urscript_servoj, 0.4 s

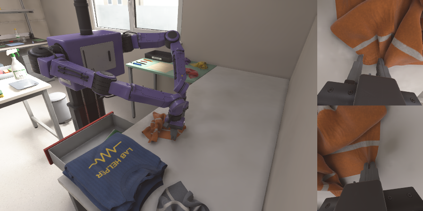R joints 75 -18 69 30 -59 -82 -35, 556 84 794, 0 0 -100, 96 29 0, 3. L joints 100 43 44 97 -70 -60 -20, 483 252 794, -1 0 -100, -100 -7 1, 35. Torso joints 779. Base. Camera 935 -549 1416, -52 69 -50, 79 61 0
servoj([1.3095, -0.3065, 1.2063, 0.5160, -1.0371, -1.4392, -0.6055]) # right
rq_move(248) # right
servoj([1.7501, 0.7564, 0.7679, 1.7005, -1.2228, -1.0423, -0.3550]) # left
rq_move(160) # left
set_torso([0.779])
set_base([0.000, 0.000, 0.0000])

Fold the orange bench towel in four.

servoj([1.3034, -0.3168, 1.2076, 0.4943, -1.0354, -1.4425, -0.6152]) # right
rq_move(254) # right
servoj([1.7454, 0.7574, 0.7647, 1.7028, -1.2313, -1.0337, -0.3538]) # left
rq_move(191) # left
set_base([0.000, 0.000, -0.0001])
